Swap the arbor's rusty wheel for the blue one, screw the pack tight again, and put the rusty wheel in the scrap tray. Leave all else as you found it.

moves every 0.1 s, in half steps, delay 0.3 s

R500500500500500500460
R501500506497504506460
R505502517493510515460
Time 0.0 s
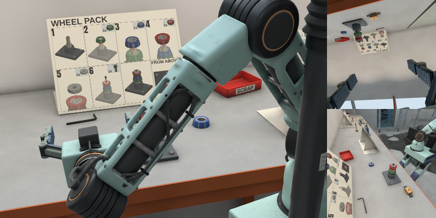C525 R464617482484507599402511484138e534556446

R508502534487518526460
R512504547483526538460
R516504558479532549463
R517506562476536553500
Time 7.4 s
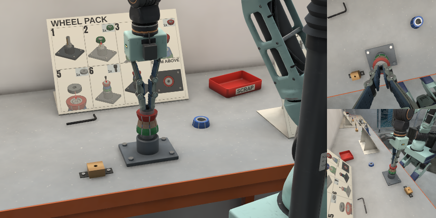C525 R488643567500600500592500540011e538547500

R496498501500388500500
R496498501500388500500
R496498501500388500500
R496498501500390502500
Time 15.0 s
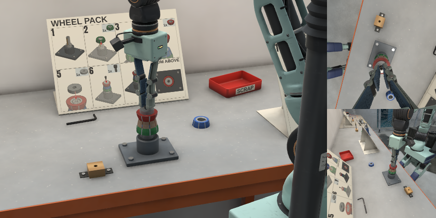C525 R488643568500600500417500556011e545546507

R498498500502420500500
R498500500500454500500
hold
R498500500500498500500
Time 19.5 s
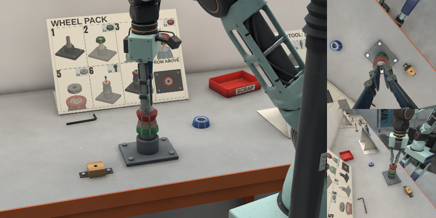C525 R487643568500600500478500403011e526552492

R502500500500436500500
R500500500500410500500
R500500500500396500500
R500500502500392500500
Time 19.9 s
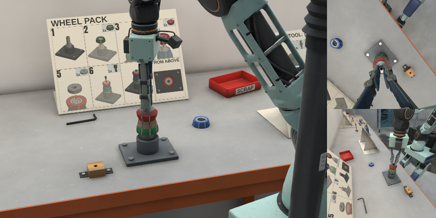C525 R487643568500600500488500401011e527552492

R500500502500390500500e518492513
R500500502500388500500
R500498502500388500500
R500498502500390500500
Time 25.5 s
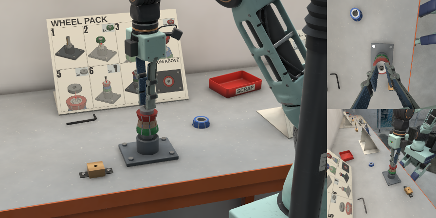C525 R488642568500600500544500410023e531550495

R500500500500530500500
R500500500
hold
hold
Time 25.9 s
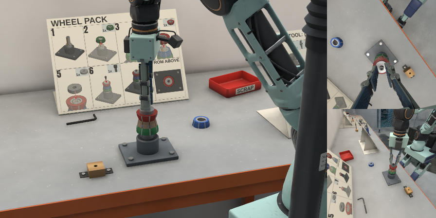C525 R488642568500600500480500402022e527552492

hold
R500498500500482500500
R500498500500450500500
R500498500500422500500
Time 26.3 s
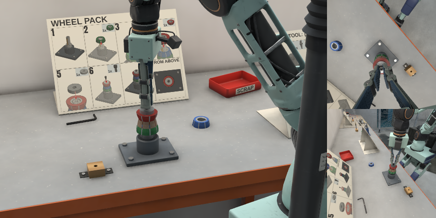C525 R488643568500600500477500403011e526552492

R500498500500402500500
R500498500500392500500
R500498500500388500500e518492513
R500498500500388500500
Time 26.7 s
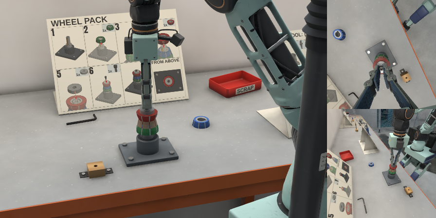C525 R488643568500600500511500401011e529551493

R500498500500390500500
R500498500500388500500
R500498500500390498500
R500498500500388498500
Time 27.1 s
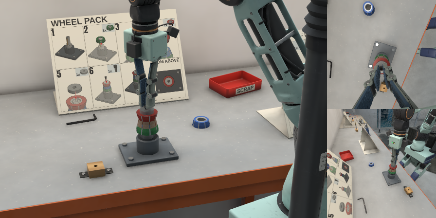C525 R488643568500600500580500441011e534548497

R500498500500386500500
R500498500500388500500
R500498500500388498500
R500498500500388498500e506500509
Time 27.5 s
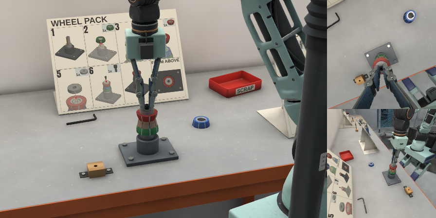C525 R488643568500600500598500521011e538547500

R500498500500388500500
R500498500500390500500
R500498500500390498500
R500498500500386498500
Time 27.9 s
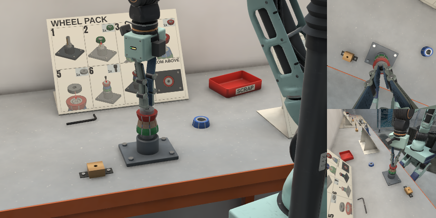C525 R488642568500600500549500587011e541546503

R500498502500388500500
R500498502500390500500
R500498502500388500500
R500498502502388500500e507498505
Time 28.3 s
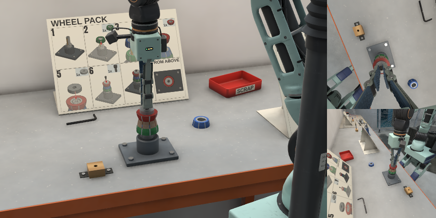C525 R488642567500600500467500594011e544546505

R500498502502388500500
R500498502502396498500
R500498502500410500500
R500498502500438500500
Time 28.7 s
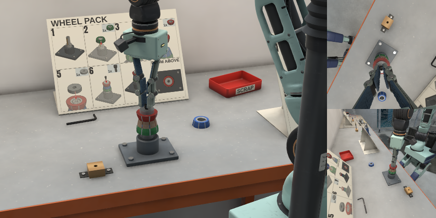C525 R488642567500600500407500538011e546546507

R500498502500470500500
hold
hold
R500498502502502500515
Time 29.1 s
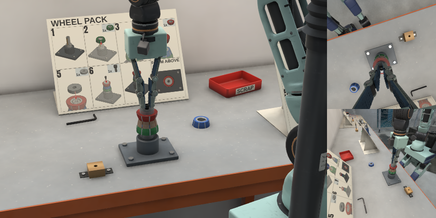C525 R488642567500600499404500473011e547546509

R500498502502502500512
hold
hold
R500502498500506500500
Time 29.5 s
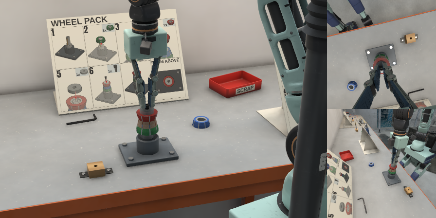C525 R488642567500600500405500470011e548546509

R500502498500534500500
R500500500500564500500
R500500500500590502500
R500500500500604502500
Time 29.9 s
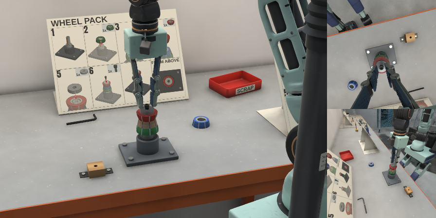C525 R488642568500600500404500472023e548545509

R500500500498608500500e484502487
R500500500498610500500
R498500500500612500500
R500500500500612500500
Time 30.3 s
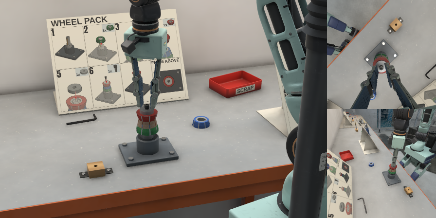C525 R488642568500600500406499534023e546545507

R500500500500612502500
R500500500500612502500
R500500500500610500500
R500502500500612500500
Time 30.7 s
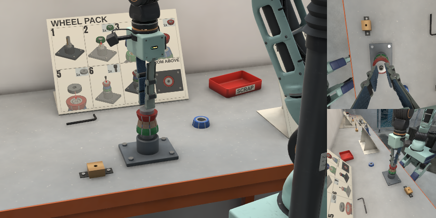C525 R488642568500600500462500593023e543546505

R500500500500610500500e484504485
R502500500500610500500
R500500500500610502500
R500500500500610502500
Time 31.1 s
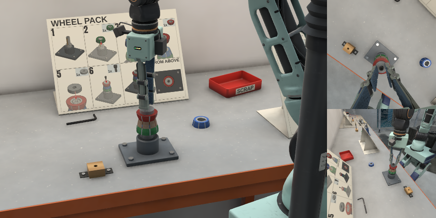C525 R488642568500600500545500589023e541546503

R500500500500610500500
R498500500500610500500
R500500500500610502500e479506482
R500500500500610502500
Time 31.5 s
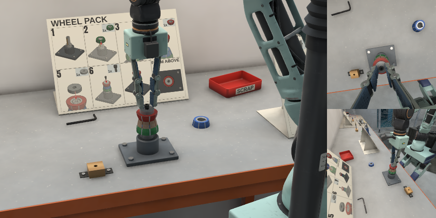C525 R488642568500600500597500526023e538547500

R500500498500610500500
R500500500500610500500
R500500500500610500500
R500502500500608500500
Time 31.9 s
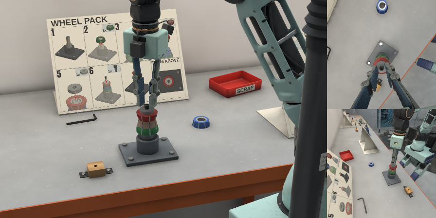C525 R488642568500600500583500445023e534548497

R500500500500598502500
R500500500500578502477e479510484
R500500500500546500500
hold
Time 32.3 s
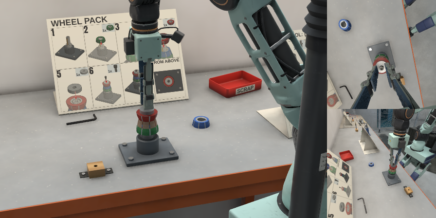C525 R488642568500600500515500401023e530550494

hold
R500500500500494500500
R500500500500468500500
R500500500500436500500
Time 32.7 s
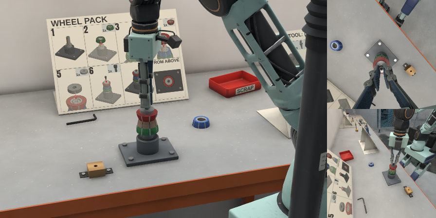C525 R488642568500600500477500403011e526552491

R500500500500408500500
R500500500500396500500
R500500500500390500500
R500500500500390498500
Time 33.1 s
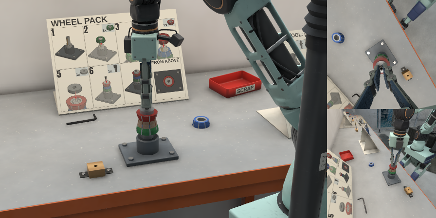C525 R488642568500600500502500400011e528551493

R500500500500390498500
R500500500500390500500
R500500500500388500500e514496513
R500500500500390500500
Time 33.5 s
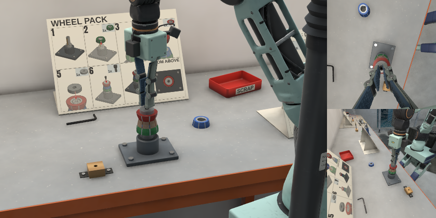C525 R488642567500600500574500433011e534548497

R500500500500390500500
R500500502500390498500
R500500502500390498500
R500500500500388498500
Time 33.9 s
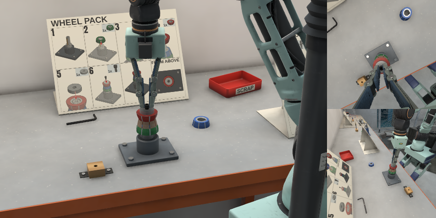C525 R488642567500600500599500512011e538547499

R500500500500388500500
R500500500500390500500
R500500500500388498500e505500507
R500500500500388498500
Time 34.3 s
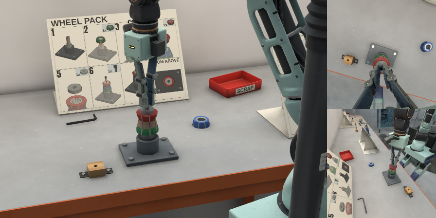C525 R488642567500600500557500582011e541546502

R500500500500390498500
R500500500500388500500
R500500500500390500500
R500500500500388500500
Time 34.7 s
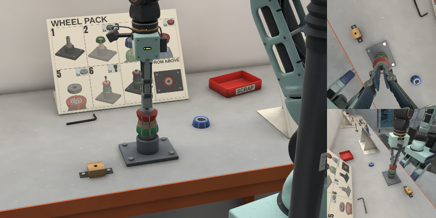C525 R488642568500600500478500597011e543546504

R500500500500388500500
R500500500500390498500
R500500500500402498500
R500500500500420500500
